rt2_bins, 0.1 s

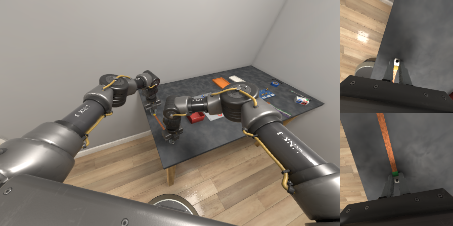R 466 63 12, 0 0 -100, 66 -75 0, 14. L 665 238 12, 0 0 -100, 66 -75 0, 14. Base. Camera 128 15 632, 67 12 -74, 18 -98 0

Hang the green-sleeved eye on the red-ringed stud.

0 128 128 136 130 127 128 255 127 127 137 128 125 128 254 128 128 128
